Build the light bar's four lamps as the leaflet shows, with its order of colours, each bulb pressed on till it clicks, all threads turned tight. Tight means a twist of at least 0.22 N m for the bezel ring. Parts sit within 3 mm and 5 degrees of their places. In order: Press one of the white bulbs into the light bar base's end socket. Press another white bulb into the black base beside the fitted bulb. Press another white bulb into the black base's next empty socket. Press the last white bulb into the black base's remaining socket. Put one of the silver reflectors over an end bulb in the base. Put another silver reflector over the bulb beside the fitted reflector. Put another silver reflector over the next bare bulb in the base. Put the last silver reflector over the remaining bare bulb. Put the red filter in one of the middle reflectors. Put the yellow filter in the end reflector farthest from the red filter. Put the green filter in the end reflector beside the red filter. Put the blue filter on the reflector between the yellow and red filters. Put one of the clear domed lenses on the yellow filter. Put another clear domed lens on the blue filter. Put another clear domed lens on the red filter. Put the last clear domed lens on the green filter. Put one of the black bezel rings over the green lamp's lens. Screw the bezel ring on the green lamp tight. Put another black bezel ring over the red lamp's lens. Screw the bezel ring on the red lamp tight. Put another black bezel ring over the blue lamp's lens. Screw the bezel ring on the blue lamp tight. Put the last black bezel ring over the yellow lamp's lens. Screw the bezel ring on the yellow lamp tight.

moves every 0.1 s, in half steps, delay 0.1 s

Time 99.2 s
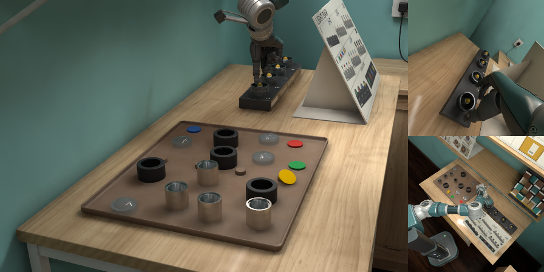C523 R536603597500600500536500593079t515495625i520599626m504578623r490541566l479539559e599515587

Rm502519500
Ri502504499
hold
hold
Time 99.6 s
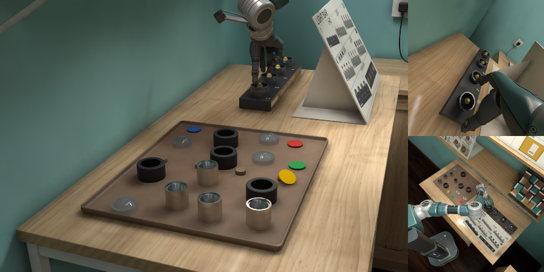C523 R536603597500600500536500593096t515488623i524603625m506606625r490541566l479539560e599515587

hold
hold
hold
R494484481500488500500t500510502i500495501m500495500
R488470462500474500500t500516502i500490501m500490500
